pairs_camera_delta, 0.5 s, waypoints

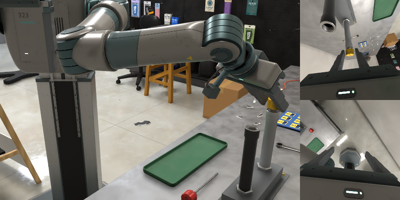R -272 -71 658, 0 93 38, -100 0 -1, 128. L 290 5 749, 61 45 65, -58 -30 75, 43. Camera 506, 0 -93 -37

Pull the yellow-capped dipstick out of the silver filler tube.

R: position x=+0 y=+0 z=+0 rotation rx=-0.1 ry=+0.0 rz=-0.1 | L: position x=+1 y=+0 z=-1 rotation rx=+1.1 ry=+0.8 rz=-0.6 grip=-40
